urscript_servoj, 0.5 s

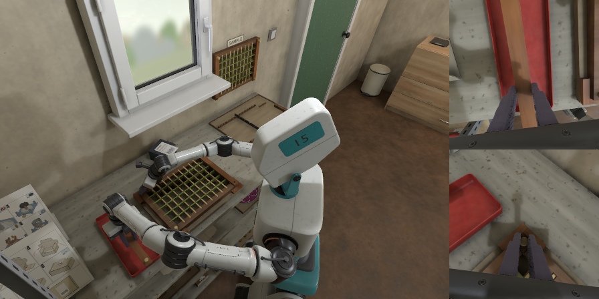R joints 82 9 -79 54 -122 67 40, 722 -59 72, 53 7 -85, 13 -99 0, 15. L joints 108 16 -125 48 -58 81 -6, 620 208 111, 0 0 -100, -50 -87 0, 29. Torso joints 315. Base. Camera 136 623 1147, 17 -70 -69, -96 -26 2
servoj([1.4298, 0.1602, -1.3834, 0.9466, -2.1302, 1.1771, 0.6987]) # right
rq_move(226) # right
servoj([1.8901, 0.2867, -2.1752, 0.8434, -1.0038, 1.4214, -0.1014]) # left
rq_move(197) # left
set_torso([0.315])
set_base([0.000, 0.000, 0.0000])

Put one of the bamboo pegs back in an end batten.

servoj([1.4525, 0.1611, -1.3751, 0.9510, -2.1174, 1.2010, 0.6929]) # right
rq_move(255) # right
servoj([1.8910, 0.2874, -2.1751, 0.8450, -1.0039, 1.4208, -0.1007]) # left
rq_move(254) # left
set_base([0.000, 0.000, 0.0001])
